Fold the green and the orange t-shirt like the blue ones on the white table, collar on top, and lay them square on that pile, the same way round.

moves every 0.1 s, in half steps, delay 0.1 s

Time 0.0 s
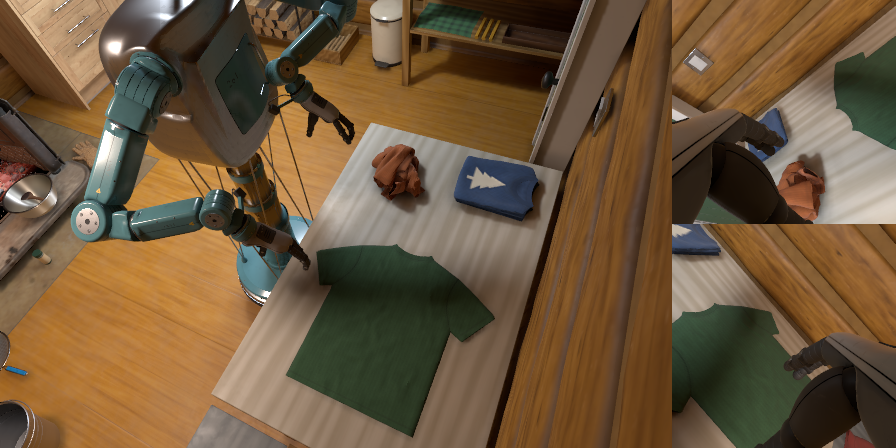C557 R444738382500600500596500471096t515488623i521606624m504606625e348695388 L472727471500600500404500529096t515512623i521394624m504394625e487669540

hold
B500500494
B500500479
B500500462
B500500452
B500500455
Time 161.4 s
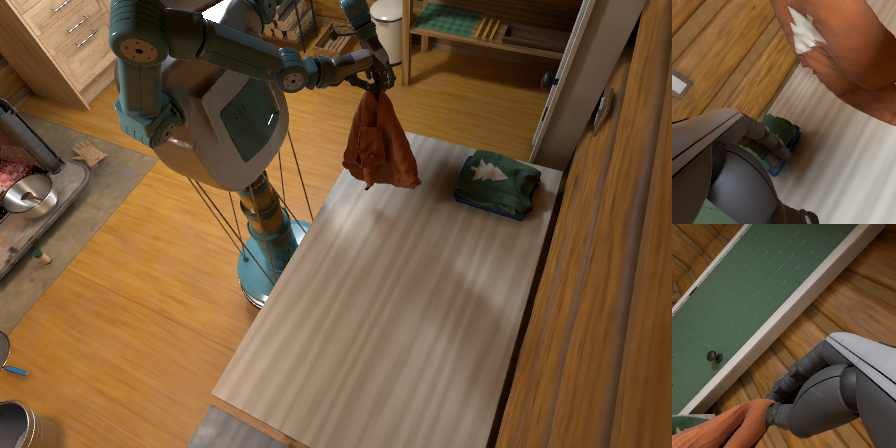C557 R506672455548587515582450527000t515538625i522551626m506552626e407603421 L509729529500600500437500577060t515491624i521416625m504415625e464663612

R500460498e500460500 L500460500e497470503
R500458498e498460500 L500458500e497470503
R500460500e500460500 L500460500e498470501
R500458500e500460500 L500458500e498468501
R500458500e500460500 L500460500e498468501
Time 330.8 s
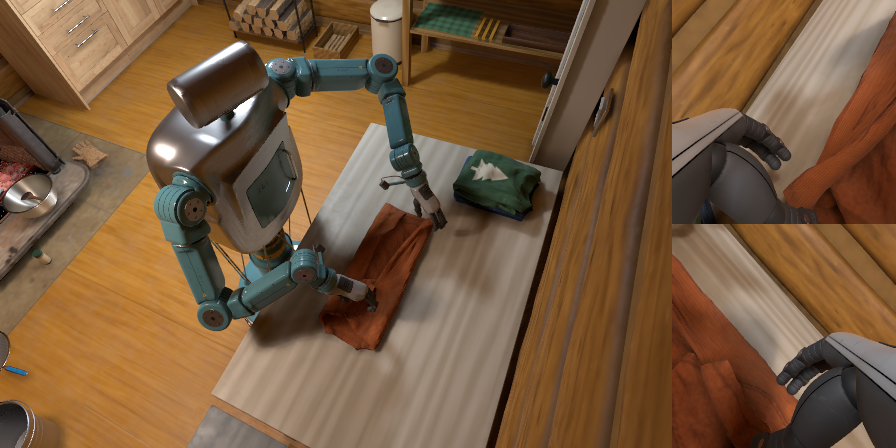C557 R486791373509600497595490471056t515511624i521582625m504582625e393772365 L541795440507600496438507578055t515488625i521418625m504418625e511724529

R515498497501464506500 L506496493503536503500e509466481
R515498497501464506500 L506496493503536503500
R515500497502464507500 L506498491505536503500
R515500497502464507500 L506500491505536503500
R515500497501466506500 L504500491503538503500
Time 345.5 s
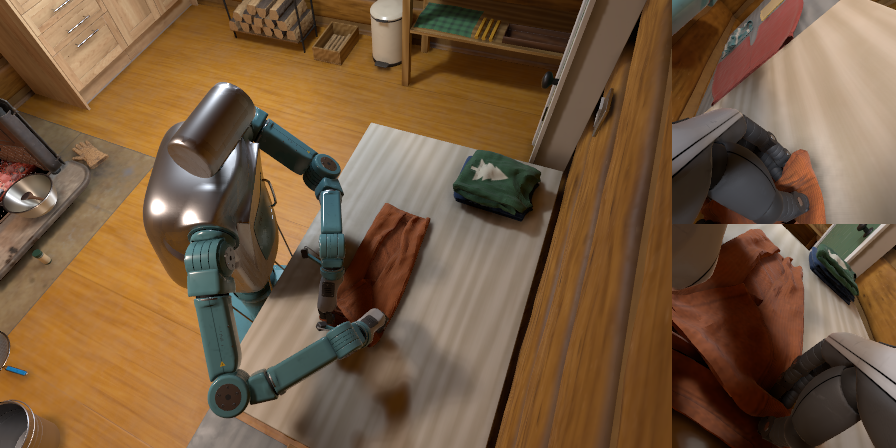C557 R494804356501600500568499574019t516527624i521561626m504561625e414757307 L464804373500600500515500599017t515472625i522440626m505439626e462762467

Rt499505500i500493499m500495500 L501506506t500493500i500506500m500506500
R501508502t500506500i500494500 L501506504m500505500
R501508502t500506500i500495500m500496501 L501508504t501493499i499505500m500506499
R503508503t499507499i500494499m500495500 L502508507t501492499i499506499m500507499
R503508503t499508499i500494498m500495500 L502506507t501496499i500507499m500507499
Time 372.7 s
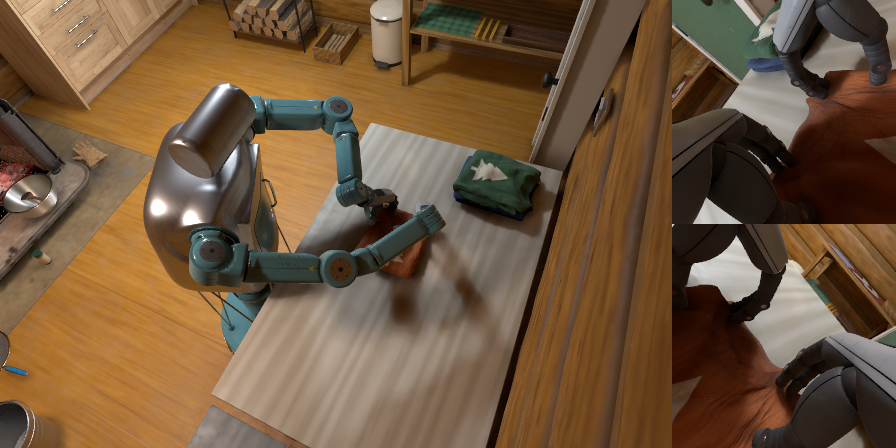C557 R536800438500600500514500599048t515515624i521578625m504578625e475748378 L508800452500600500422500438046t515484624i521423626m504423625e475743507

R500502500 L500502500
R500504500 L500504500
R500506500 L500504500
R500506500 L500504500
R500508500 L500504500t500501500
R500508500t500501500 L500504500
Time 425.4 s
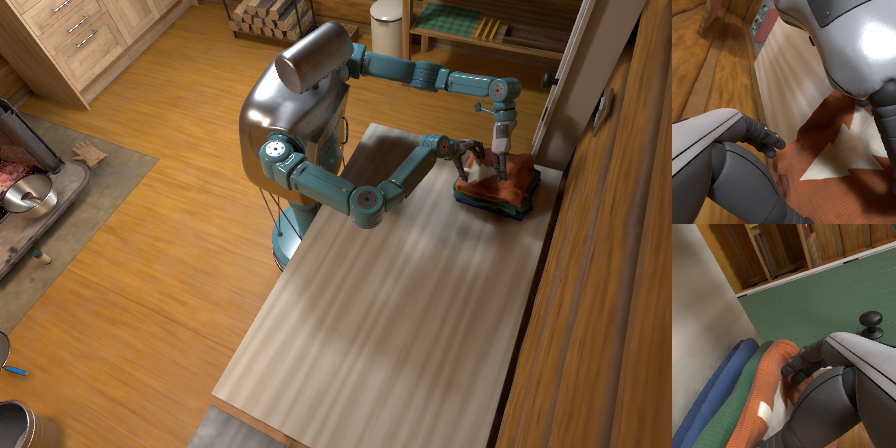C557 R580786483545587478557491582083t515498625i521596626m504595625e496747422 L601775474528595487531504595095t515508624i521398625m504398626e550749550

Rt501506500i500496500
Rt501501500
Rt501497499i500501499
Rm500499500
R500502500t500497499
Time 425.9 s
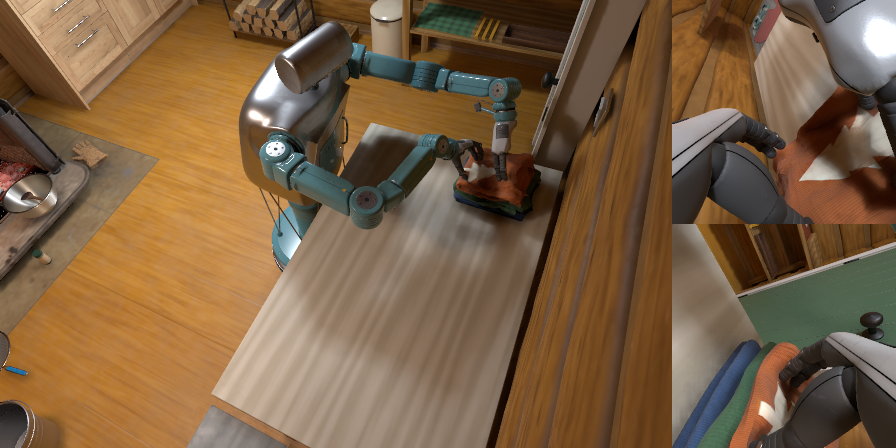C557 R579787484545587478557491582071t515505625i521589626m504592625e496747422 L601775474528595487531504595095t515508624i521398625m504398626e550749550

Rm500498500
hold
R500502500
R500504500
hold
hold
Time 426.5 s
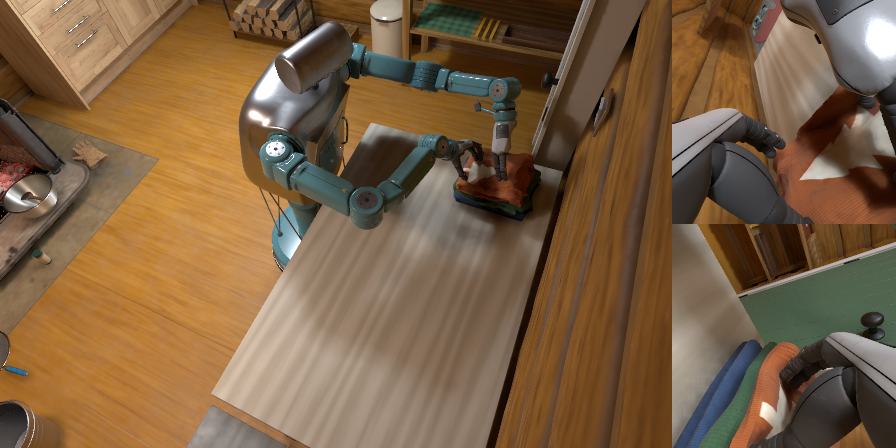C557 R579787484545587478557491582072t514503625i521590625m504590625e496748422 L601775474528595487531504595095t515508624i521398625m504398626e550749550

hold
R500502500 L500506500
L500512500
L500518500500502498500
R500502500t501499500 L500522500
R500504500 L500524500
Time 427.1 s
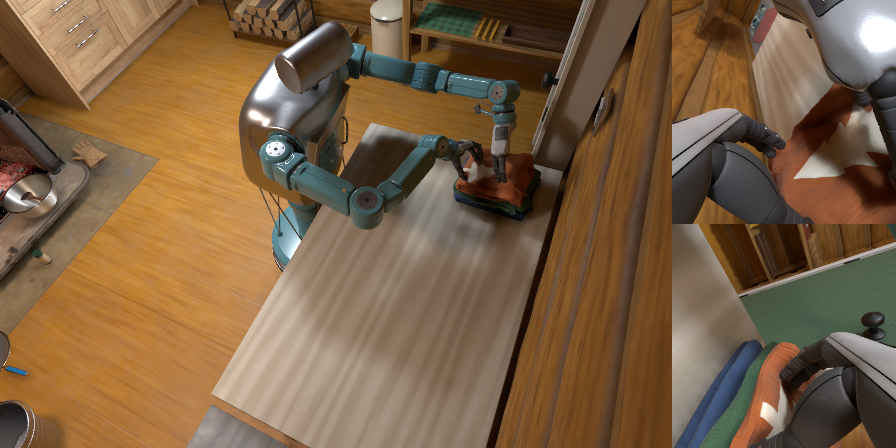C557 R579787484545587478557491582072t514503625i521590625m504590625e496748422 L601778474528595487532504595095t515508624i521398625m504398626e550750551

L500524500
L500524500499500498500e502512511
L502522500
L502518500499500498500
R500504498 L504516499499500498500
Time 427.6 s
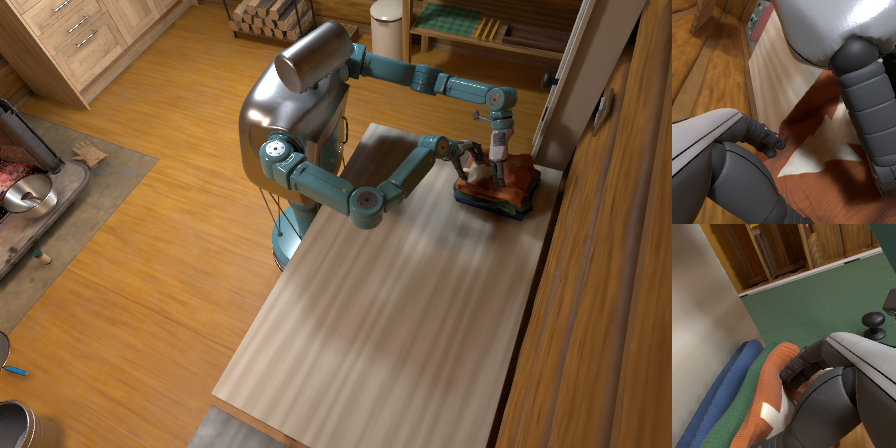C557 R579788484545587478557491582072t514503625i520590625m504590625e496748422 L601784474529595486532504595095t515508624i521398625m504398626e550753552

L507516496497500495500
L512516495497500495500
L514512493498500493500
L516510492498500493500
R500502500 L516508492496500493500
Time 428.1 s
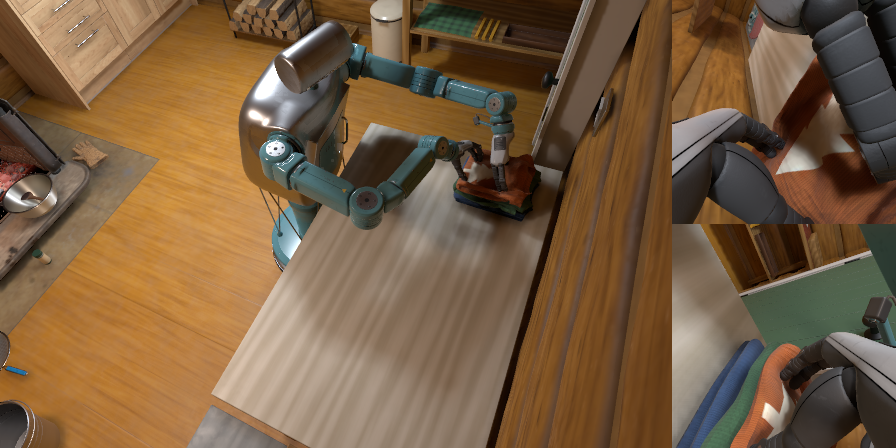C557 R579788484545587478557491582072t514503625i520590625m504590625e495748422 L603787473534593484532504595096t515509624i521398625m504398626e550755552

R500504500 L516506492496500493500
L518506492496500493500
L519504490496500491500
L521504491496500491500t498498500i500501500
L521506491496500491500
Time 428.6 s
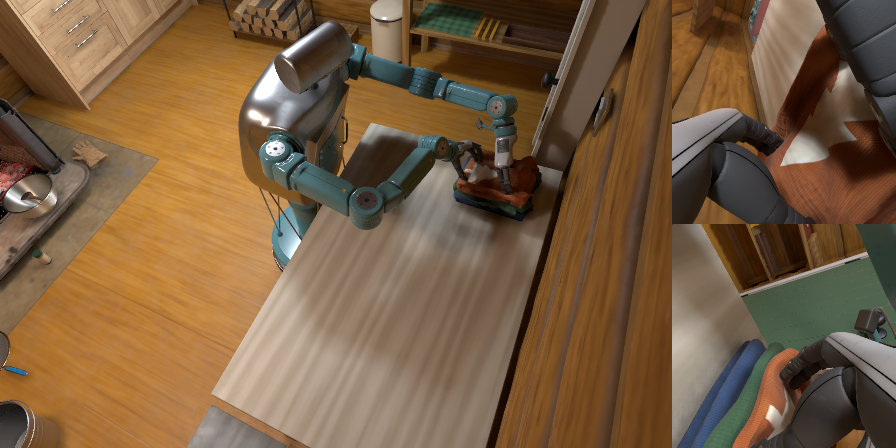C557 R579788484545587478557491582072t513503625i520590625m504590625e495748422 L607788471539590481532506594096t517509624i521398625m504398626e549755550

L521506491496500491500t497497501
R502504500 L521506491496500491500
L521504491494502490500t496497501
L522506493494502492500i500501501
L520506493496500493500
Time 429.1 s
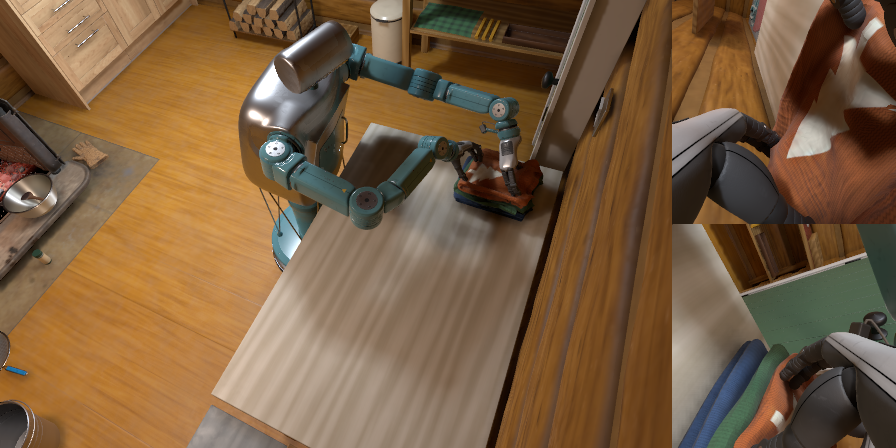C557 R580789484545587478557491582072t513503625i521590625m504590625e496748422 L613788468547585477533507594096t515509624i521398625m504398626e548754547

L519506490496500491500
R500502498 L521506491496500491500
R500504498 L519506490496500493500
L516504492496500493500
L516504492496502491500
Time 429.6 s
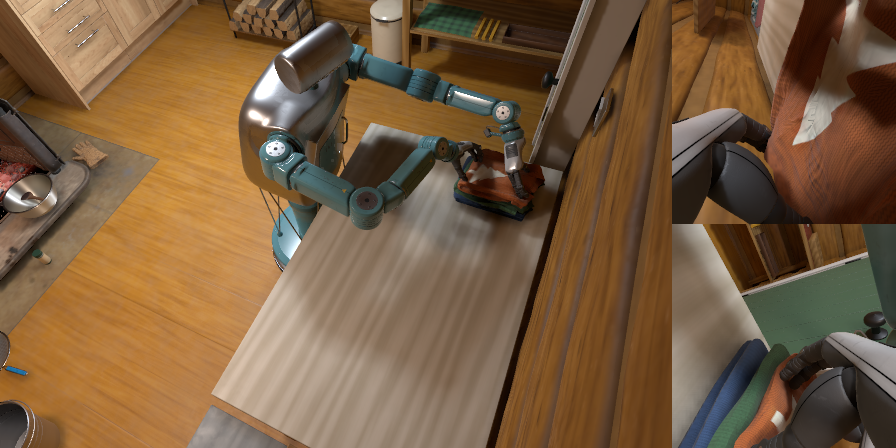C557 R580789484545587478557491582072t513503625i521590625m504590625e496749422 L617788465553581475533508594095t514508624i521399626m504398626e546750542

L514504493496502491500
R500502500 L510504494496500493500t501499501
L507504498497500495500
L504502499t502499501i500499500
Le503506505
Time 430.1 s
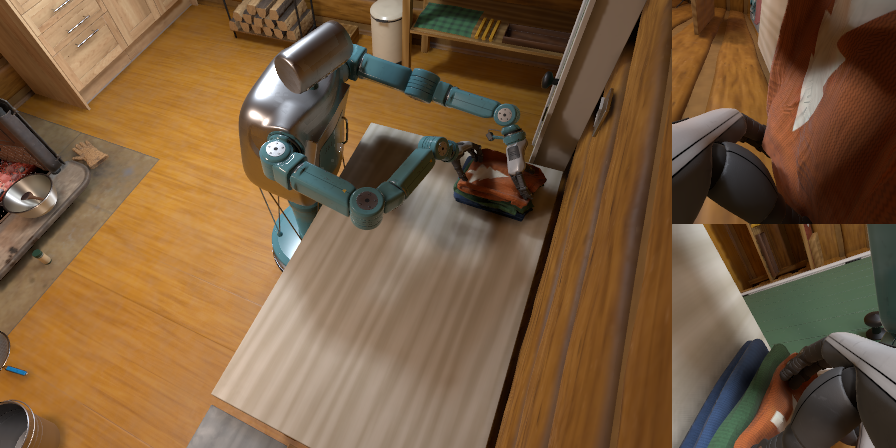C557 R580789484545587478557491582072t513503625i521590625m504590625e496749422 L621789464558577473534508594094t513507624i521399626m504398626e545747538

R500504498 Lt503500500
Lt502497501m500501500
Lt501492502i500503501m500502500
Lt501488502i500506501m500504500
Lt501490502
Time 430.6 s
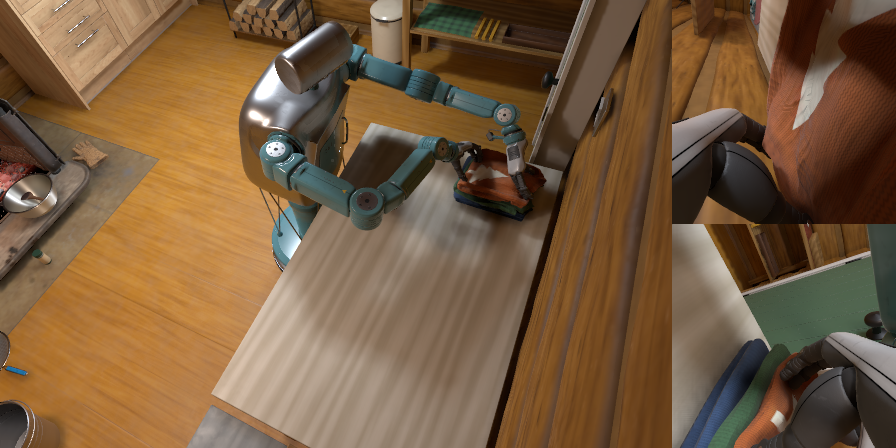C557 R579789484545587478557491582072t513503625i521590625m504590625e496749422 L620789464558577472534508594088t514503625i521401626m504399625e545748538

Lt501495500i500502500
L502496499498500500500t501500500i500499500m500501500e499492498
L504488499t502503499i500497500e496482491
R500504500 L506476499499500498500e499484498
L504468499499500498500t501503499i500498499e504494509
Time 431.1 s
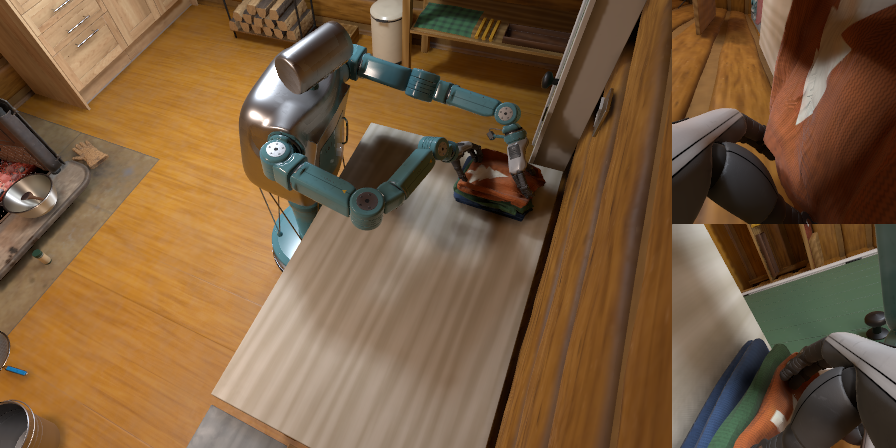C557 R579789484545587478557491582072t513503625i521590625m504590625e496749422 L621787464558576472534508594081t514499626i521403627m504402625e545746537

L504464501t500509499i500496499m500496500e500480500
L501466502500500502500e495466488
L498474501t500505499
L498490500501500502500
hold
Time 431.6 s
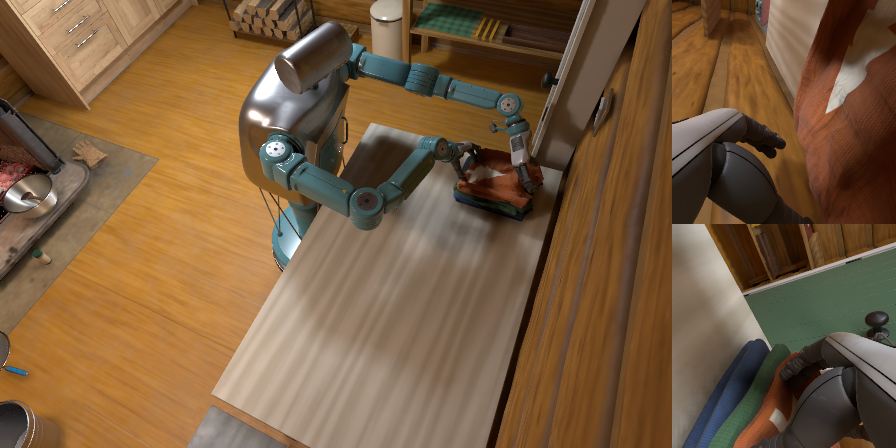C557 R579789484545587478557491582072t513503625i521590625m504590625e496749422 L621779464558576471534509593095t515508624i521398625m504399626e544740536

R502504499 L500500500
hold
hold
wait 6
R500492498 L500494500e503502505
R500482500 L498486500500498502500e508504508
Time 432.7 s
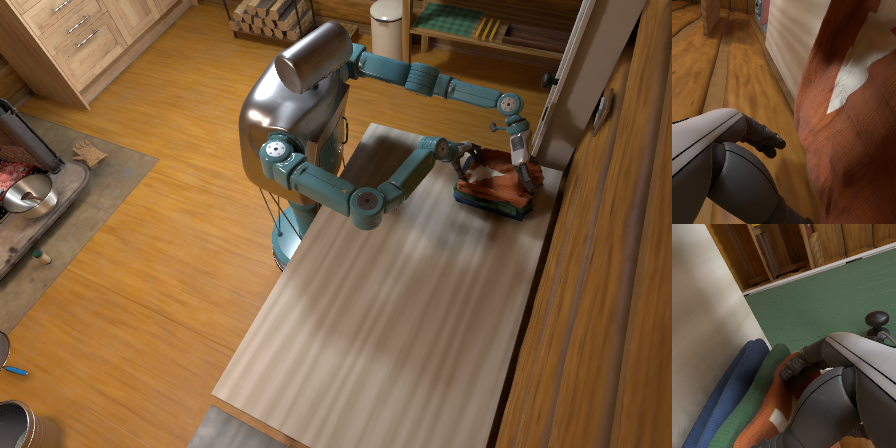C557 R579789484545587478557491582072t514503625i521590625m504590625e496749422 L621779464558577472534509594095t515508624i521398625m504398626e544740536

R502470500 L498480501501498504500e506498510
R502460500 L497474503501498506500e504492507
R500452500 L499468506499498506500e503486505
R500452498t500498500i501504500m500504500 L498464508498496508500
R499454496507510504500t500494500i501507500m500507500 L496464509499488514500e504488509
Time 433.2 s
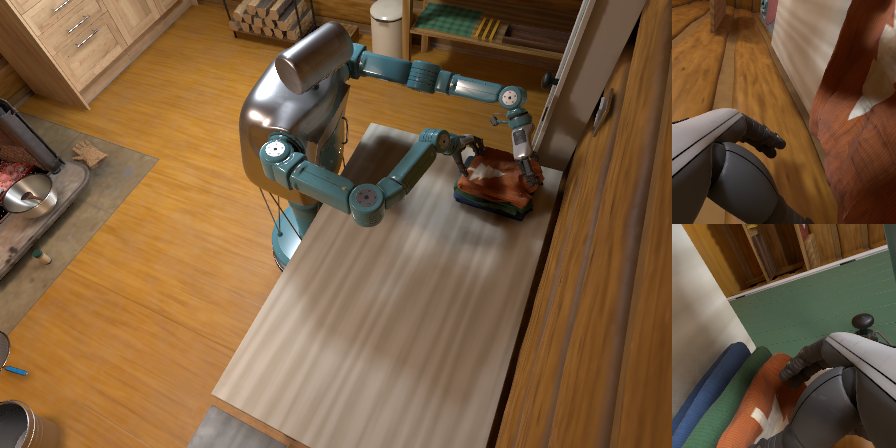C557 R580780484545587478557491582073t515502625i521590625m504590625e496745422 L621772465555579473532510594095t515508624i521398625m504398625e545739538

R498460493513520507500t500495500i500506500 L495468513499480520500
R494462484516528510500 L492472523499476522500
R489462479516530510500 L484470533496474524500
R486464474519530509500 L478472540496474524500
R485468470519528509500 L477474544496474526500
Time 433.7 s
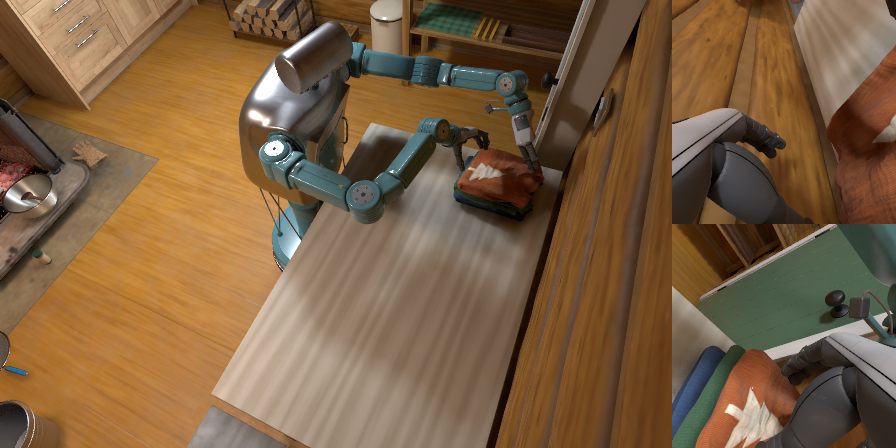C557 R577770480534592481573486567085t515497625i521597625m504596625e495740421 L618764472544588481511516598095t515508624i521398625m504398625e550742547

R483472467516528510500 L477476546498474526500
R483470467516528510500 L475474545498474526500
R487470470516530510500 L477478544498472524500
R491472471516530512500 L480480540499472522500
R494474474513528513500 L480480538503472521500
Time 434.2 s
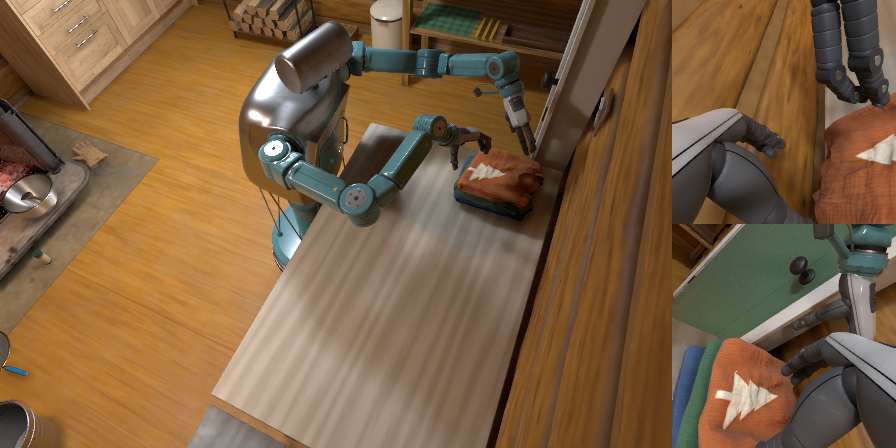C557 R573762473523597488588485545085t515497625i521597625m504596625e492737416 L611758482529595487486518597095t515508624i521398625m504398625e554745561

R498474473511528513500e500474502 L481480537505474522500
R503474472509530514500 L481480535505472522500
R507476471509530514500 L481482535506472520500
R511476472509528514500 L481484535506472520500
R512478468509528514500 L481486535506472520500e502480517
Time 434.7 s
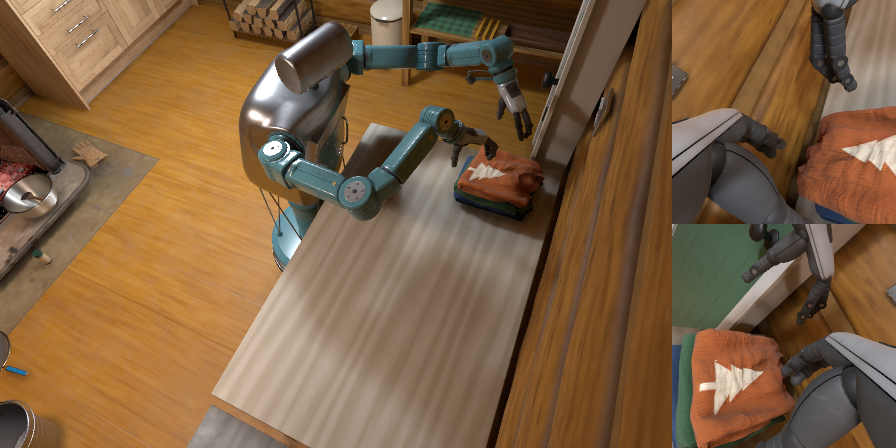C557 R573755465507600495598494516085t515497625i521597625m504596625e492731418 L605753493511599497456508590095t515508624i521398625m504398625e555742567

R513480470509526513500 L482488533506474520500
R512484474508524510500 L483488529506478516500
R511488478506520510500 L488494524505484514500
R510490484504514507500 L492496517504488509500
hold
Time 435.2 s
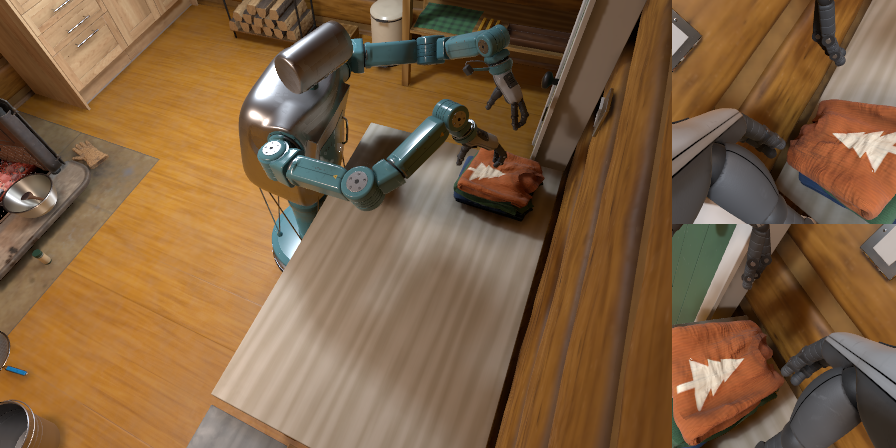C557 R576751458496600502600504495085t515497625i521597625m504596625e495726422 L601751501497600502439496579095t515508624i521398625m504398625e555739571

L498498501500498502500
hold
hold
R501504504499496498500 L505500497500506498500t500497500i500501500m500502500
R500506510497490495500 L508502492499510494500t500491500i500506500m500508500
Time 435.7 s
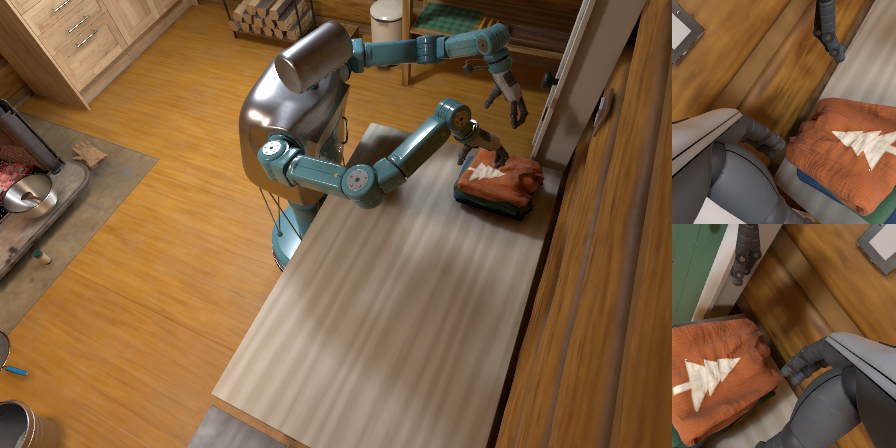C557 R576750458495600503600505493085t515497625i521597625m504596625e495726423 L600750502495600502437495578095t515508624i521398625m504398625e555739571

R500510518496484493500 L513506489497516489500t500488500i500511500m500512500
R500512525494480492500 L518508486496522485500t500489500i500510500m500512500
R501514529492476490500 L520510484496528483500t500488500i500510500m500512500
R501516529491474487500 L519512480496530483500t500487500i500510500m500512500
R502518527491472487500 L520514478496530483500i500510500m500505500
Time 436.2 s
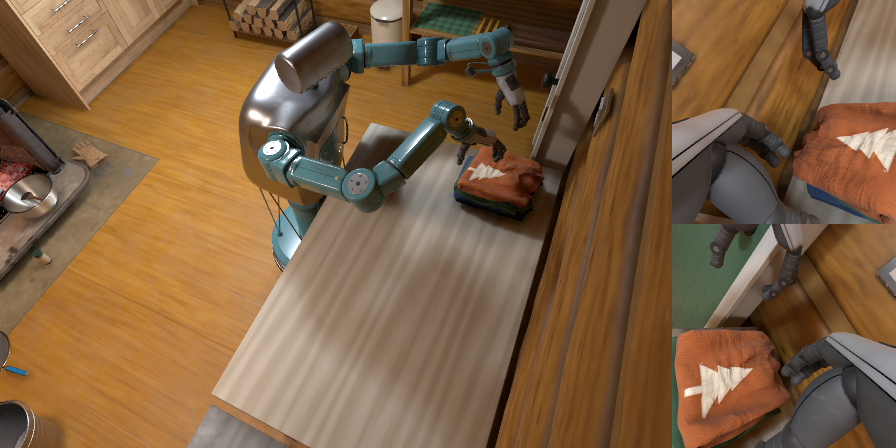C557 R576753464503600497599497511085t515497625i521597625m504596625e495728422 L605752498507600499454504589062t515491625i521413626m504416626e555740570

R502520527491472487500 L520516478494530480500t500497500i500504500m500505500
R504520526493472488500 L519516480494530480500t500498500i500505500
R504520526493472488500 L519518480494530480500t500497499i500503499
R507520524490472489500 L518518478496530481500t501485498i500510499m500505499
R507522524490474489500e502510500 L518518478496530481500t500498500i500503500m500502500
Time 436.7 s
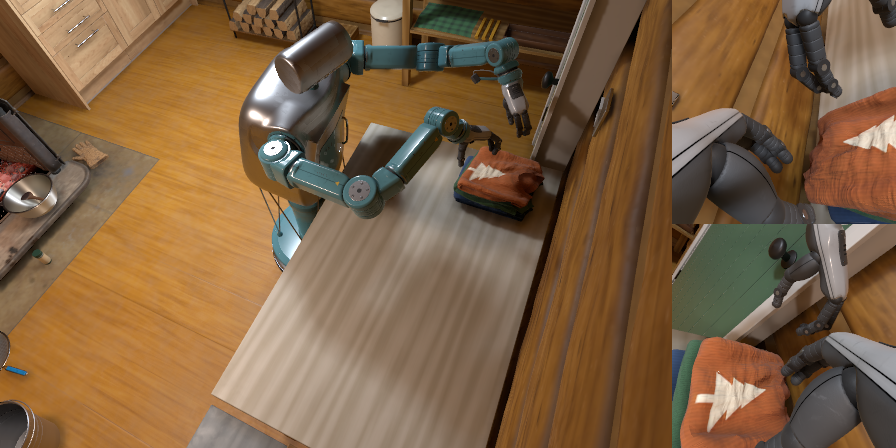C557 R578758470515599492593489534085t515497625i521597625m504596625e495733420 L610756493522597491478513597046t515484624i521422626m504422626e554744568

R509522523490476489500 L516520475500528484500t500504501i500499500m499500500
R511520523488476491500 L517522473502526482500m500498500
R515522522486476490500 L516520469502524482500
R515524522486476490500 L516524467504522483500t500501500
R516524520485476492500 L514526466504522483500
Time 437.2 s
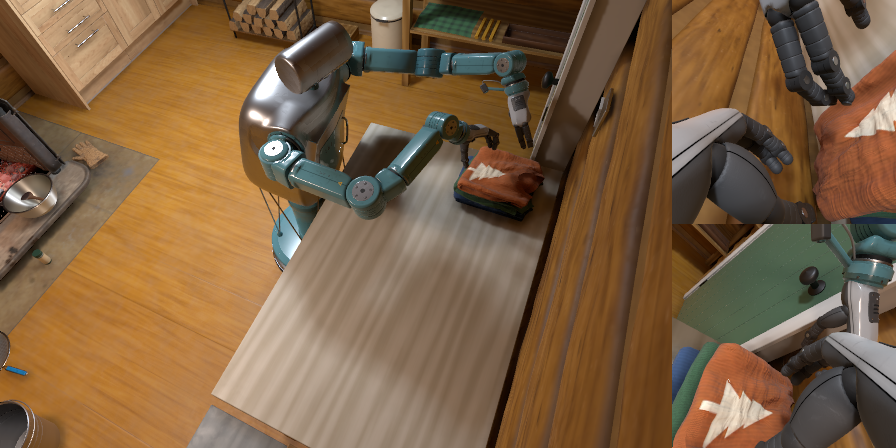C557 R581764476527595485581486557085t515497625i521597625m504596625e496736422 L615761485535592484508514599045t515483625i521424625m504423625e553744561

R516524518485478492500 L514526466505524481500
R514524518486478490500 L513528472503524480500
R511526515488476491500 L508530475502522482500
R508528510488478491500 L504532483504522484500
R504528507489482493500 L503532488504520484500
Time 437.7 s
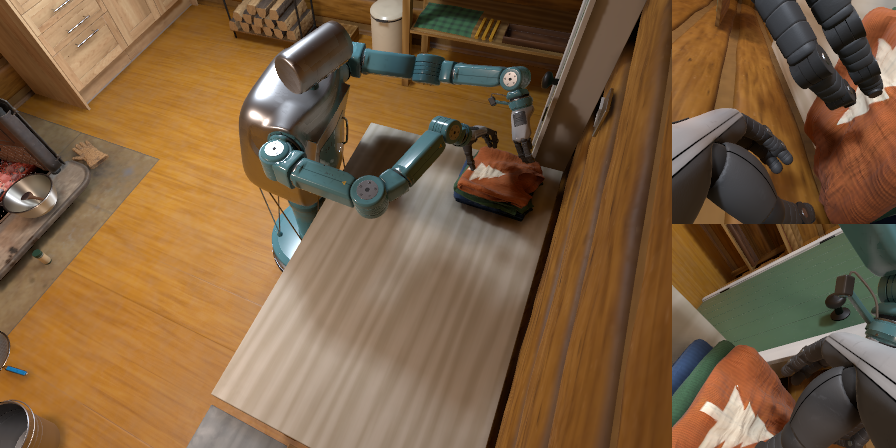C557 R585770481538590480565489575085t515497625i521597625m504596625e498740425 L619769477546586478530508595045t515483625i521424625m504423625e551742550

R503530505493488496500 L501534494502512490500
R501532502 L501536496
R502534500 L500540498
R500536500 L498540500
R500534502 L500540500
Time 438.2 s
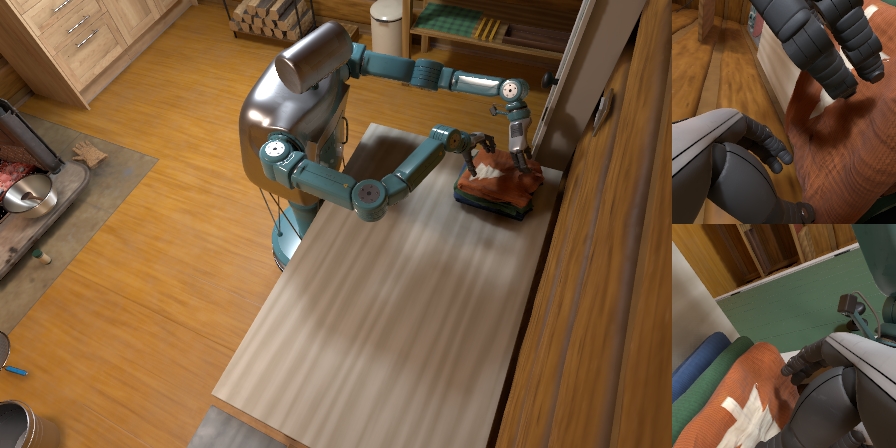C557 R586779481542588479560490580085t515497625i521597625m504596625e498744425 L619778475549584476537505593045t515483625i521424625m504423625e549745547

R500530500e498510500 L500536500
R500526500e498506500 L498530500
R500520500 L500522500
hold
hold
